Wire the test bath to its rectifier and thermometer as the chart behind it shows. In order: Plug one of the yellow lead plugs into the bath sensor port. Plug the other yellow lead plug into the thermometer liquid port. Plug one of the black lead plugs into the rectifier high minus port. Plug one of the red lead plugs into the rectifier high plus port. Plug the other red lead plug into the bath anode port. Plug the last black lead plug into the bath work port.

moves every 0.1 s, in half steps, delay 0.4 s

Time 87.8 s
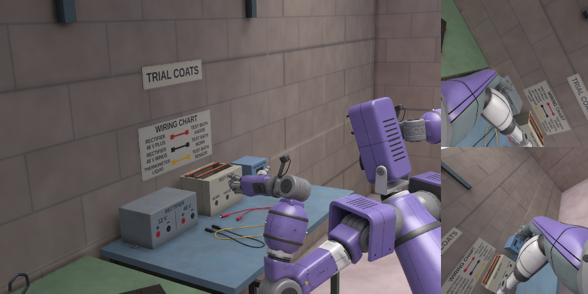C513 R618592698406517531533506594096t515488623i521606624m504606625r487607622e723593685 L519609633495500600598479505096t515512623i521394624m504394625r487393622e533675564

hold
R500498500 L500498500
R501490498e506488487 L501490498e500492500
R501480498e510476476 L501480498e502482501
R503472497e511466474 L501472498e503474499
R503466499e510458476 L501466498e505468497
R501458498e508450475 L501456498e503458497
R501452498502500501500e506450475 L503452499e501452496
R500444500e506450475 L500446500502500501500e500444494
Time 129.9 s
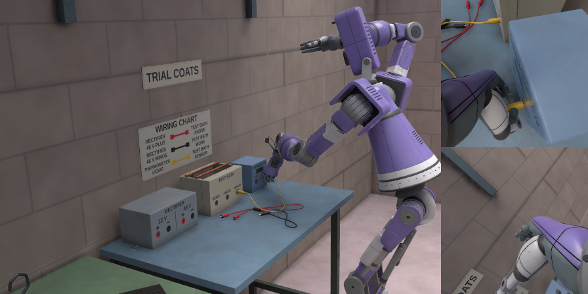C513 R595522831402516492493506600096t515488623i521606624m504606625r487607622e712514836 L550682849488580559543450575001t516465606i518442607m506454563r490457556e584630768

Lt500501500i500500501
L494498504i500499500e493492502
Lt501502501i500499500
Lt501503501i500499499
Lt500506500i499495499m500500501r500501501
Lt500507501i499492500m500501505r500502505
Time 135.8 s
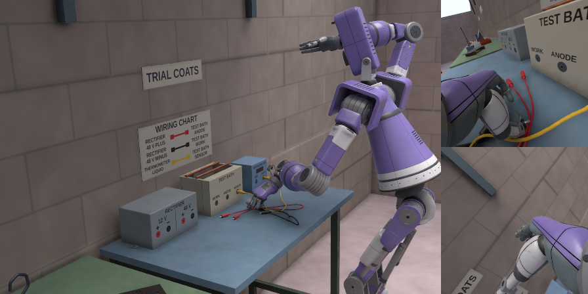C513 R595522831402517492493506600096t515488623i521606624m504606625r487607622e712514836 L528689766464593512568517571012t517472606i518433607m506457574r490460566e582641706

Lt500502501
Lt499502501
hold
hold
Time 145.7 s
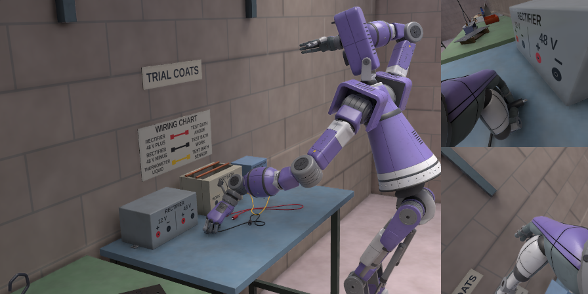C513 R595522831402517492493506600096t515488623i521606624m504606625r487607622e712514836 L482693718473594521556497583000t517464605i519442606m507456569r490460561e573628694

Lm500499498r500499499
hold
hold
L503504499m500499499r500499499
L505498497
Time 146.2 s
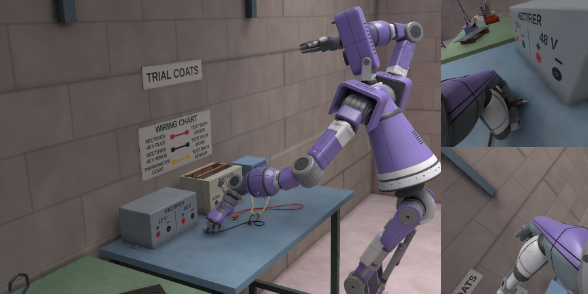C513 R595522831402516492493506600096t515488623i521606624m504606625r487607622e712514836 L482693718473594521556498583000t517464605i520442606m507457565r490459557e573628694

L508486494
L511472493
L508456496501500503500
L503450499
L490456505499500502500
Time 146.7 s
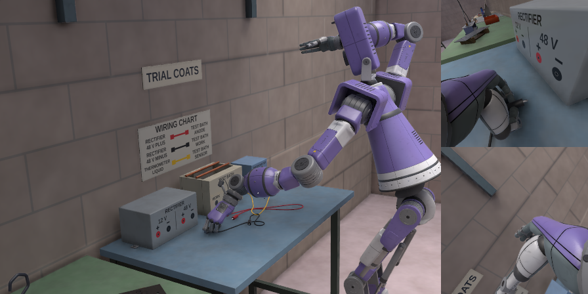C513 R595522831402517492493506600096t515488623i521606624m504606625r487607622e712514836 L482693718473594521556498583000t517464605i519442606m507455563r490457556e574628693

L479470514497498501500
L472486522496498499500
L470500522495498496500
L475508519497496497500
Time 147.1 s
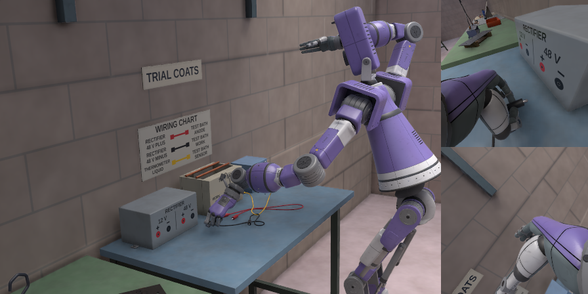C513 R595522831402517492493506600096t515488623i521606624m504606625r487607622e712514836 L484685717472594521556498583000t517464605i519442606m507455563r490457556e575625688

L480506516498496499500
L486506510498498499500
L492504506
L497502503
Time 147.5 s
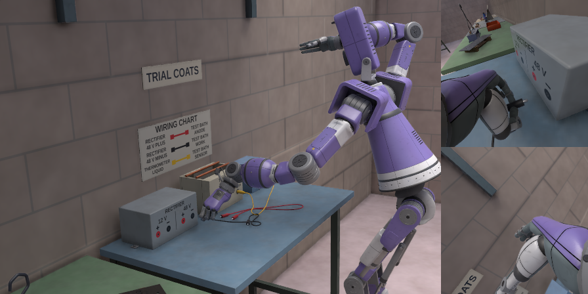C513 R595522831402517492493506600096t515488623i521606624m504606625r487607622e712514836 L478681720473594518555500584000t517464605i519442606m507455563r490457556e570625695

hold
hold
L495500503
L489500507500502500500
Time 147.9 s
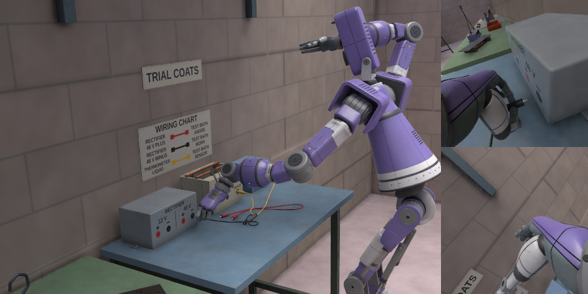C513 R595522831402517492493506600096t515488623i521606624m504606625r487607622e712514836 L475683723473595517553500585000t517464605i519442606m507455563r490457556e568625701

L485500512500504500500
L483498513500504500500
L486500510
L489500507
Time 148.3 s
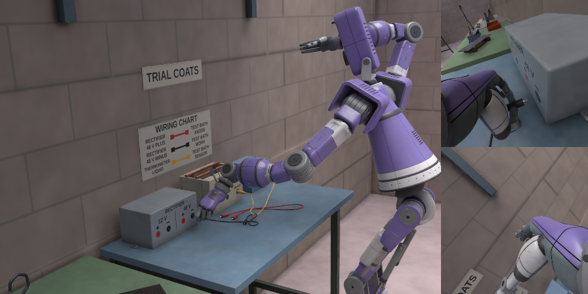C513 R595522831402517492493506600096t515488623i521606624m504606625r487607622e712514836 L475683723473595517553500585000t517464605i519442606m507455563r490457556e567625701

L492500506
L492500506
hold
L496500507
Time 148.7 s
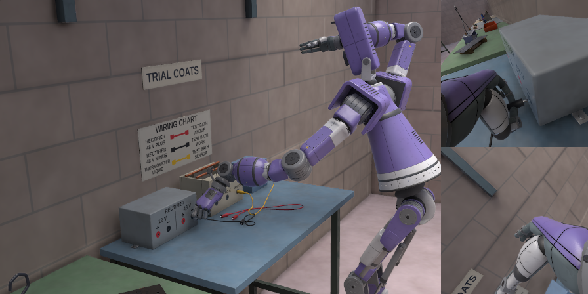C513 R595522831402517492493506600096t515488623i521606624m504606625r487607622e712514836 L471682725474595518555500584000t517464605i519442606m507455563r490457556e565625705

hold
L496498507
hold
hold
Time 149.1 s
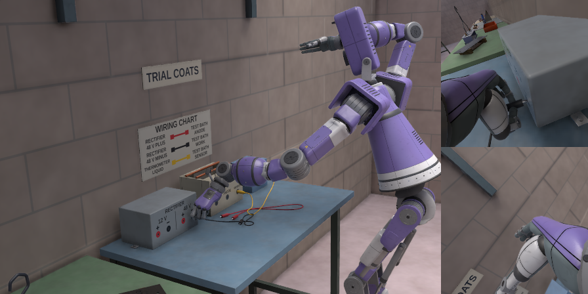C513 R595522831402517492493506600096t515488623i521606624m504606625r487607622e712514836 L470683726474595517555500584000t516463605i519442606m507455563r490457556e565624707

hold
hold
L495498509
L492498510
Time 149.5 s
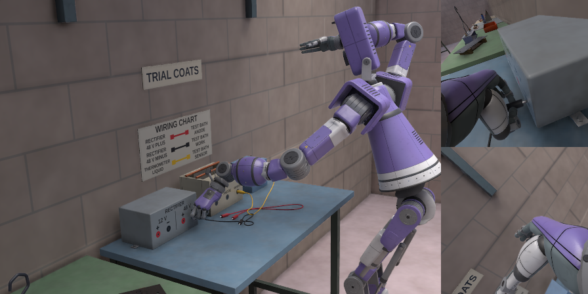C513 R595522831402517492493506600096t515488623i521606624m504606625r487607622e712514836 L470683726473595517555500584000t516463605i519442606m507455563r490457556e565624707

L492498510500500500500
hold
Lt507483491i503517490
hold
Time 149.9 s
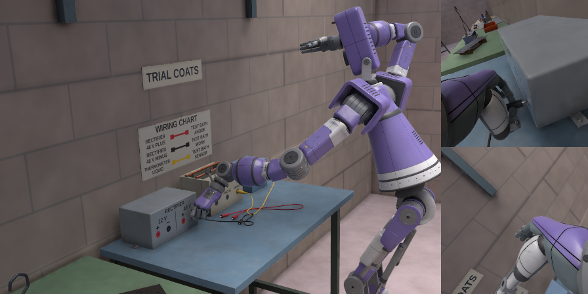C513 R595522831402517492493506600096t515488623i521606624m504606625r487607622e712514836 L470683726473595517555500584000t516463605i519442606m507455563r490457556e565624707

hold
hold
hold
L500498506
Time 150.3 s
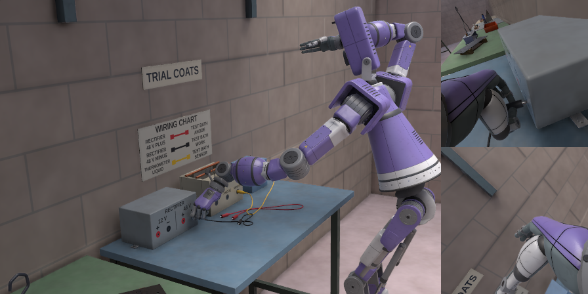C513 R595522831402517492493506600096t515488623i521606624m504606625r487607622e712514836 L470683726473595517554500584000t515463605i518442606m507455563r490457556e564624708

L506498500
L519500487e509500467
L533504477
L543506472
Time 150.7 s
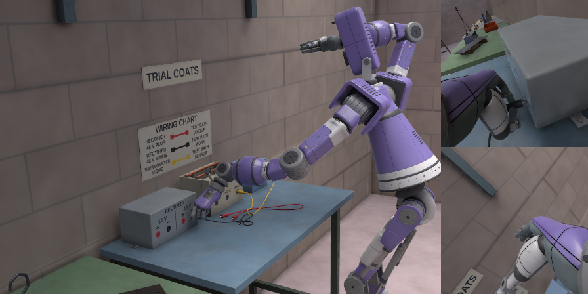C513 R595522831402517492493506600096t515488623i521606624m504606625r487607622e712514836 L470683726473595517554500584000t516463605i518442606m507455563r490457556e564624708

L546508477
L548510482503500499500
L549514487
L549514487502500501500
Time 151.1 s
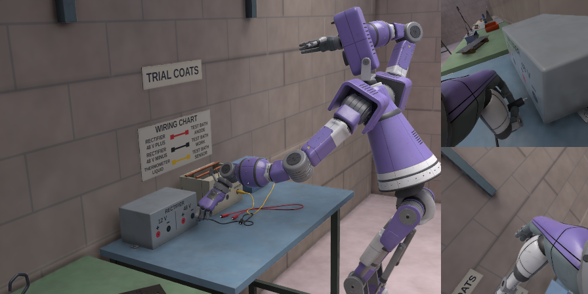C513 R595522831402517492493506600096t515488623i521606624m504606625r487607622e712514836 L475683723473595517555500584001t520464605i518442607m507455563r490457556e567625701

L549514487504502501500
L549514487e525490456
L547514486t502483491
L537514489503500499500
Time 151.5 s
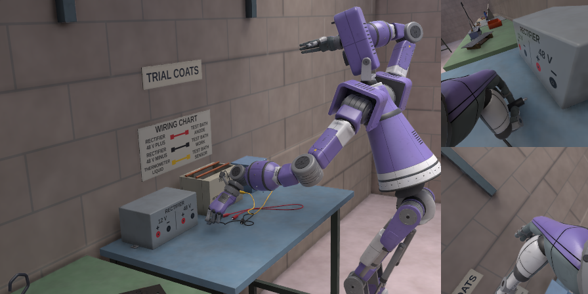C513 R595522831402517492493506600096t515488623i521606624m504606625r487607622e712514836 L486685719473595518555499584001t520464605i518442607m507455563r490457556e573626691

L528516492
L514516496
L505518497
L500518500
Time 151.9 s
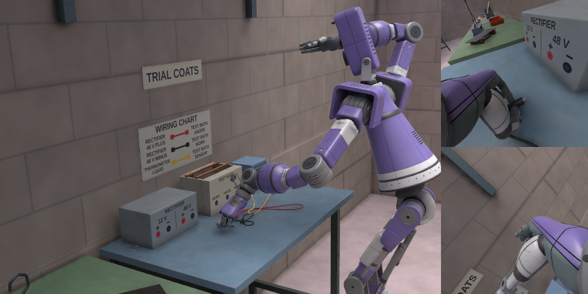C513 R595522831402517492493506600096t515488623i521606624m504606625r487607622e712514836 L496688716473594520555498583001t520464605i518442607m507455563r490457556e579625682

L500516500t501487493i503513492
L500510500t500495498i501505498
L500506500t500501500i500500501
Li500499500
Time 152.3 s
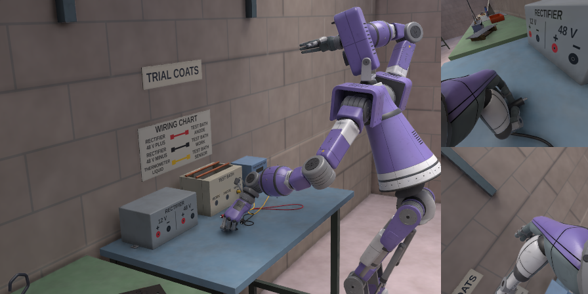C513 R595522831402517492493506600096t515488623i521606624m504606625r487607622e712514836 L499692716473594521555497583001t520464605i518442607m507455563r490457556e582625680

hold
hold
hold
hold
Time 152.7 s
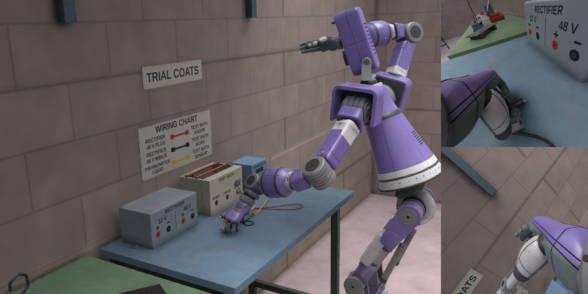C513 R595522831402516492493506600096t515488623i521606624m504606625r487607622e712514836 L499693716473594521555497583003t519466606i518442607m507455563r490457556e582626681

Lt498497499i500501501m500502511r500503510
Lt499489495i501508497m500502509r500503508
Lt501482491i503514493m500500504r500501503
Lt502481489i503516491m500500497r500500497
hold
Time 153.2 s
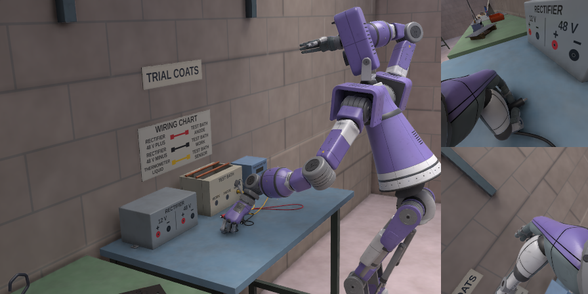C513 R595522831402517492493506600096t515488623i521606624m504606625r487607622e712514836 L499693716473594521555498583003t519466606i518441606m507455563r490457556e582626681

Lm500500497r500500497
L500506500m500500497r500499497
Lt503483490m500500497
L500508500
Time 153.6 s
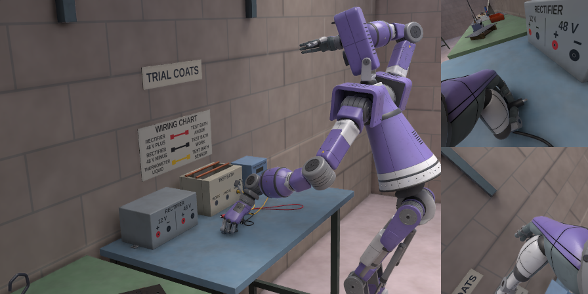C513 R595522831402517492493506600096t515488623i521606624m504606625r487607622e712514836 L499693716473594521555498583000t518463605i519441606m507457569r490460561e582626681

Lm500499498r500499498
hold
hold
L499502502
L499492502
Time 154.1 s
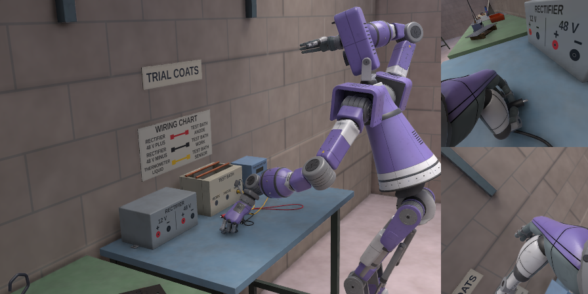C513 R595522831402516492493506600096t515488623i521606624m504606625r487607622e712514836 L499693716473594521555498583000t518463605i520441606m507456564r490458557e582626681

L497476501502502501500
L494458500501502503500
L482448504504500506500
L464442507505498510500e482480498
L444454511
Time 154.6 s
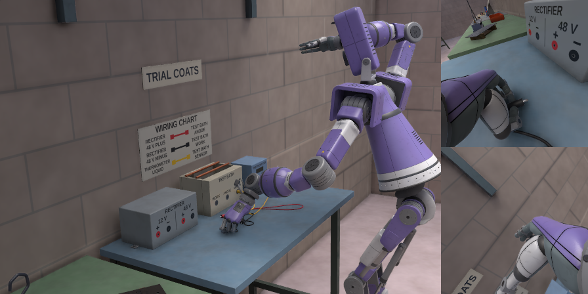C513 R595522831402517492493506600096t515488623i521606624m504606625r487607622e712515836 L498692716473594521555497583000t518463605i520441607m507456564r490458556e582626681

L430474515497500501500
L429496518495500496500
L438512522492498493500
L455516521492496493500
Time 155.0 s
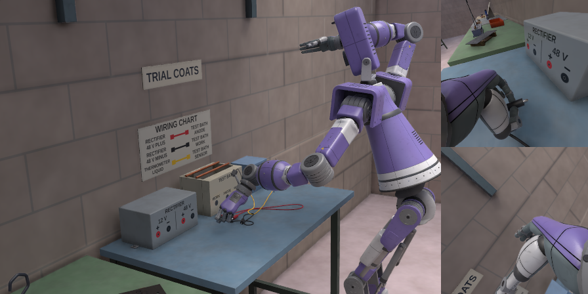C513 R595522831402517492493506600096t515488623i521606624m504606625r487607622e712515836 L493681717468592523555498583000t518463605i520441607m507456564r490458556e580622679

L470512520494496494500t504483491i502517490m500499499r500499500
L483508513
L489506507
hold
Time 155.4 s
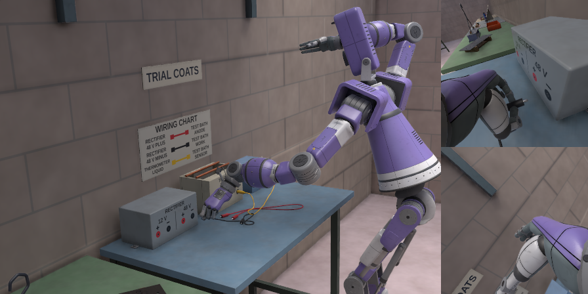C513 R595522831402517492493506600096t515488623i521606624m504606625r487607622e712515836 L479681721472594519555499584000t518463605i520441607m507456564r490458556e571624692

L499500502
hold
hold
L495502503500504500500
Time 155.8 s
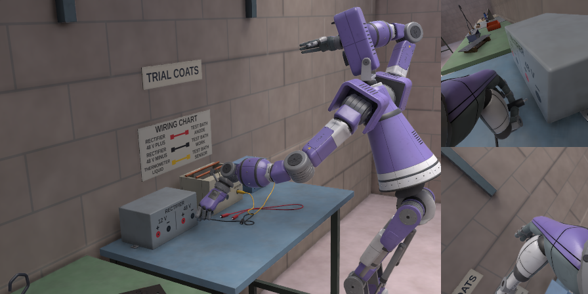C513 R595522831402517492493506600096t515488623i521606624m504606625r487607622e712515836 L475683723473595517553500585000t519463605i519441607m507455563r490457556e567625700

L489502507500508500500
L486500510500510500500
L484500510500510500500
L487500508
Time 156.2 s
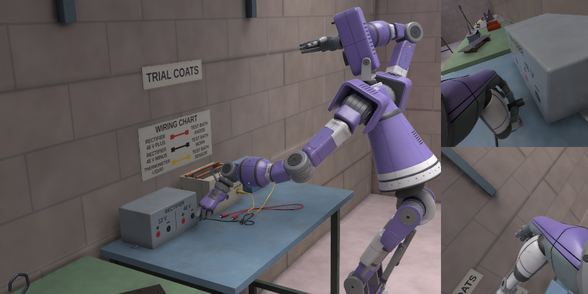C513 R595522831402517492493506600096t515488623i521606624m504606625r487607622e712515836 L475682723473595517554500584000t519463605i519441607m507455563r490457556e567625700

L490500505
L492500506
L494500504
L494498504
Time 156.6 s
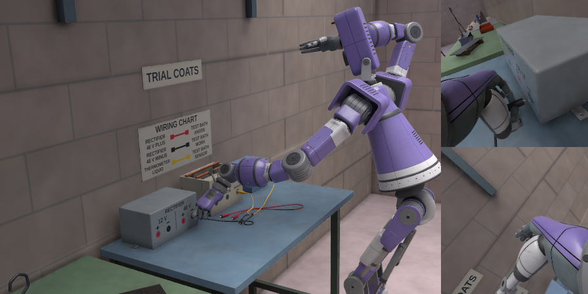C513 R595522831402517492493506600096t515488623i521606624m504606625r487607622e712515836 L472683725475595519559500581000t519463605i519441607m507455563r490457556e566625702

L494498504
hold
hold
hold
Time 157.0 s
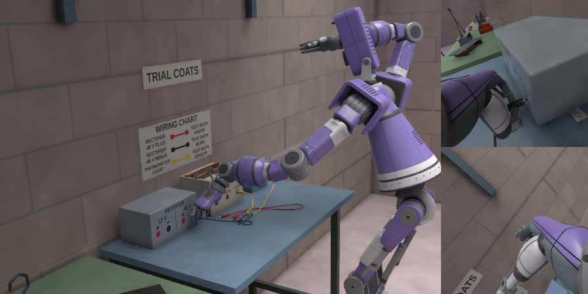C513 R595522831402517492493506600096t515488623i521606624m504606625r487607622e712515836 L471683726475595519559500581000t519463605i519441607m507455563r490457556e565624704

L496500505
hold
L496498507
L496498507
L496498505500500500500
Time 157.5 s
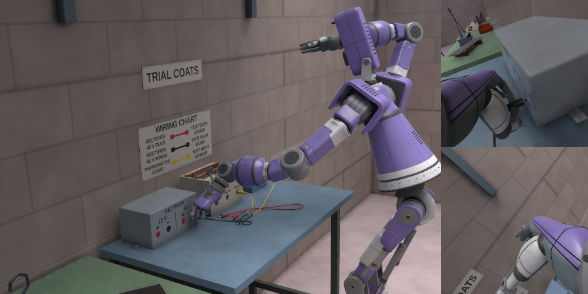C513 R595522831402517492493506600096t515488623i521606624m504606625r487607622e712515836 L470683726475595519559500581000t519463605i519441607m507455563r490457556e565624705

hold
hold
hold
L496498505503500503500
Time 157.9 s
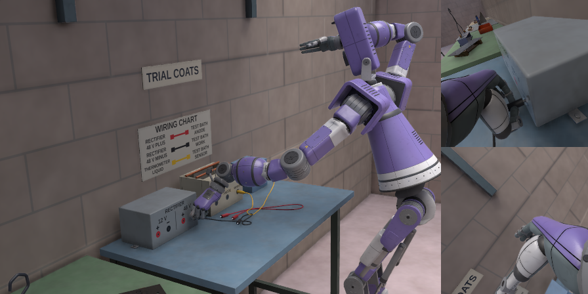C513 R595522831402517492493506600096t515488623i521606624m504606625r487607622e712515836 L470683726475595519559500581000t519463605i519441607m507455563r490457556e565624706

L496498505506500508500
L496500507509502511500
L496500507510502514500
L493498508509500511500t505483491i503516489
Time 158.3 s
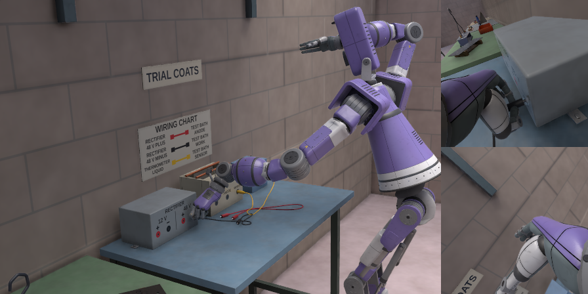C513 R595522831402517492493506600096t515488623i521606624m504606625r487607622e712515836 L470683726475595518559500581000t519463605i519441607m507455563r490457556e565624706

L490496511
L489494513503496503500
L489494513
L493496508500496500500
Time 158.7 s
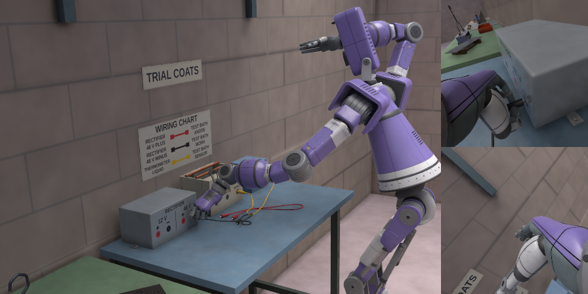C513 R595522831402517492493506600096t515488623i521606624m504606625r487607622e712515836 L469683726468592523559500581000t518463605i519441607m507455563r490457556e567626703

hold
hold
hold
Rm500499500
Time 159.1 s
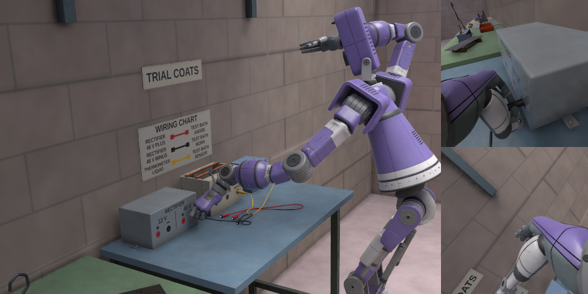C513 R595522831402517492493506600096t515488623i521606624m504606625r487607622e712515836 L468683727465590524557500582000t519463605i518441606m507455563r490457556e567626704

Ri498500500m500485500r500492501
Ri496500500m500453485r500462496
Ri495500500m501445465r502438471
Rm502460454r502448450
Ri498500500m502484465r503474455
Rr501496474
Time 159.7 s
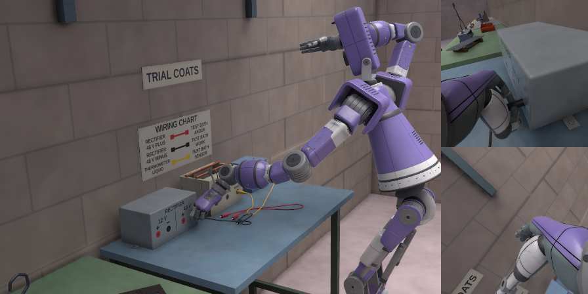C513 R595522831402517492493506600096t515488623i521606624m504602625r487605622e712515836 L468683727465591524556500583000t519463605i518441606m507455563r490457556e567626704

hold
Rr500501496
Rt500505501i500495501r500500498 Lt503491496i502509495
Rt500511501i500489501 Lt500499500i500501500
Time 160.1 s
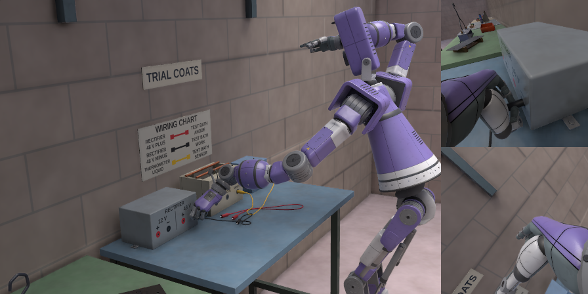C513 R595522831402517492493506600072t515488623i516604624m506545580r490540576e712515836 L468683727465591524556500583000t519463605i518441606m507455563r490457556e567626704

Rt500512501i500488501 Lt500501500i500499500
Rt500511499i500488495 Lt500502500i500499500
Rt500510494i500487487 Lt500503501i500499499
Rt500512486i500487483 Li500499499
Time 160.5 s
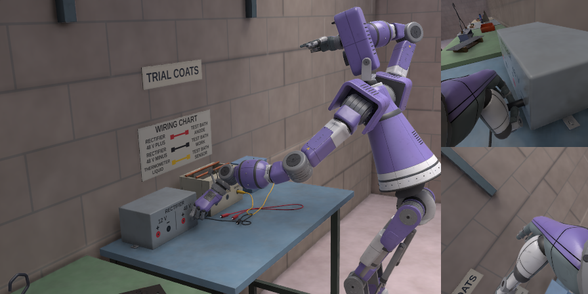C513 R595522831402517492493506600067t515491624i515602625m506544575r490540566e712515836 L468683727465591524556500583001t519464605i518441607m507455563r490457556e567626704

Rt501511484i501490488 Lt499506501i499496500m500501504r500501504
Rt501509488i502490495 Li499495501m500502507r500501505
Rt501511494i501490499 Lm500502507r500501505
Rt501510498i501495500 Li500499501m500500506r500501505
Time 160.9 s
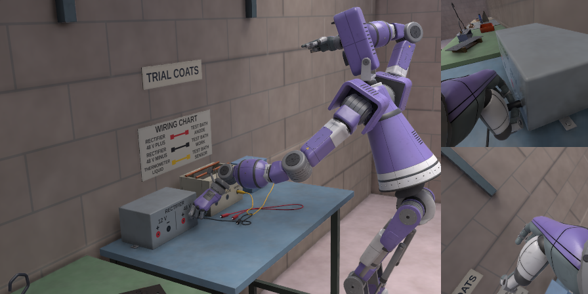C513 R595522831402517492493506600041t515507621i516582616m506544575r490540566e712515836 L467682728465590524557500582005t519467606i518438607m507455563r490457556e566626705

Rt500504500i500496500 Lt499501499m500500505r500501505
Lm500500503r500501504
Rt500499500 L501502498t500501500m499500503
Rt500502500 Lm499499503
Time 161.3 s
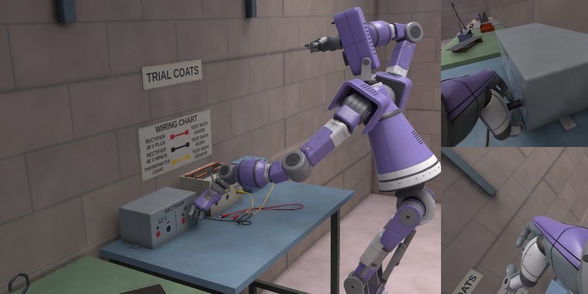C513 R595522831402517492493506600021t517521606i517569608m506544575r490540566e712515836 L468682728465590524557500582012t518472607i517433608m507457570r490458561e566626705

Rt500503500
Rt500501499i500498499
Rt500504498i501494498m500500498r500500498
Rt500501500i500499500m500499500r500501500 Lm500499502
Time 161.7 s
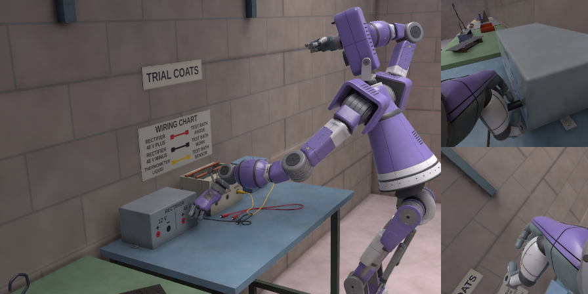C513 R595522831402517492493506600017t517523607i517567608m506544575r490540566e712515836 L468682728465590524557500582012t517472606i517434608m506457573r490459566e566626705

Rt501504499i501497499m500500499r500500499
Rt500500501i499503501m500500501r500500501 L501502498
L501502496
Ri499503501 L504500495m501500502
L509492492
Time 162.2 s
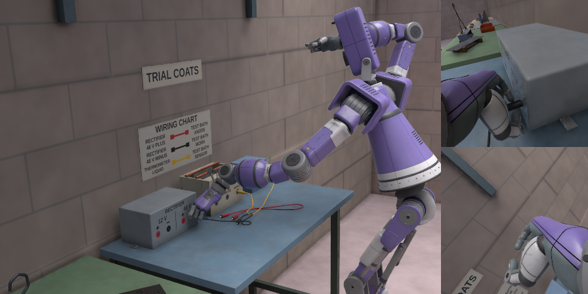C513 R595522831402517492493506600011t517527606i518564607m506543574r490541565e712515836 L468682728465590524556500583013t518473606i518433608m506456574r490460566e566626705

L516482489m501500500e507492466
L526474485502504501500m500500499
L538468481505510504500m499500498
L549466478510520508500
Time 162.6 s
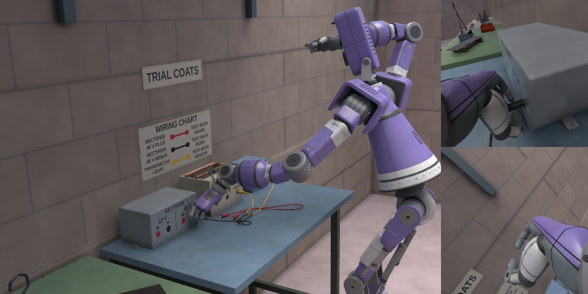C513 R595522831402517492493506600012t517528606i517566608m506544574r490540566e712515836 L469682727465590524557500582013t518473606i518433608m506456576r490460566e567626704

L561468480516532514500
L567470482520538517500e554436381
L566476486520538515500e542414398
L561480489520538515500e535410421
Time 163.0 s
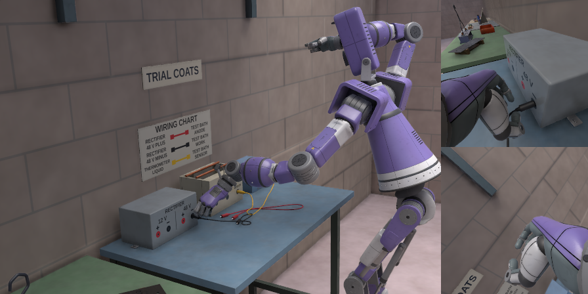C513 R595522831402517492493506600013t517528606i517567608m506544574r490540566e712515836 L475676724464589528560500580013t518473606i518434608m506456575r490460566e570624693

L556480491517536512500
L551484492513534506500e520428458
L546486494509532505500e521448469
L549486493509532505500e533466471
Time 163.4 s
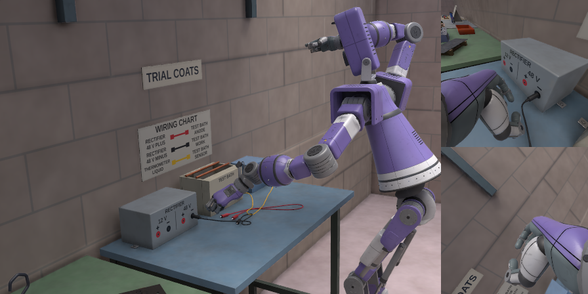C513 R595522831402516492493506600013t517528606i517567608m506544574r490540566e712515836 L489670721464580549579499561013t518473606i518434608m506456574r490460566e581612670

L554484489506534502500
L560482484504536501500
L562480485502538501500
L559478486502538501500
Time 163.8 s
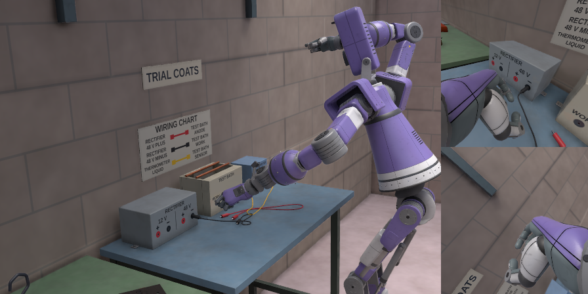C513 R595522831402517492493506600013t517528606i517567608m506544574r490540566e712514836 L500666720473573563592500539013t518473606i518434608m506456574r490460566e587597660

L558478490501538503500e522462484
L561478489500540500500e532478485
L577476485501548498500e541488484
L589474481499556497500e547494484
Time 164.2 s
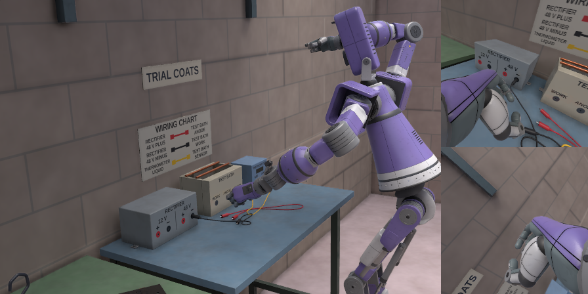C513 R595522831402517492493506600013t517528606i517567608m506544574r490540566e712514836 L514661718491571570599500513013t518473606i518434608m506456574r490460566e595590654

L595468481500560500500e549506487
L594468483501560498500e550520489
L587470487501556498500e542526493
L574474487500548500500e530528497
